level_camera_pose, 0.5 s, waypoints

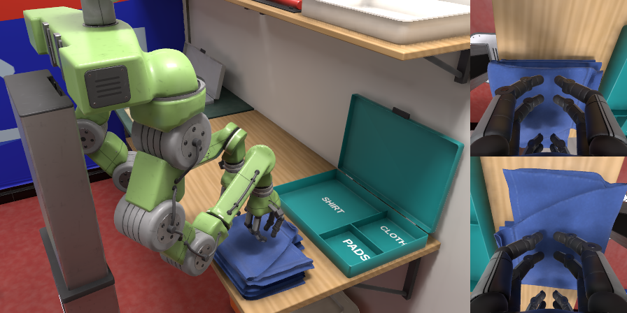R 78 802 987, 8 100 5, -85 9 -52, 15, tips 18 -16 147, 18 15 147, -18 15 146, -18 -16 146. L 3 801 1113, 8 100 5, 85 -10 51, 16, tips 18 16 146, 18 -16 146, -18 -15 146, -18 16 146. Base. Camera 920, -1 48 87, 100 1 0
R519700497508600505415509448015t500500500i500500500m500500500r500500500 L501700528508600505585490551016t500500500i500500500m500500500r500500500 B500500500

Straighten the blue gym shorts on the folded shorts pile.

R532711509501600501415501448016i500501500m500501500r500499500 L515711537501600501586499552016i500499500
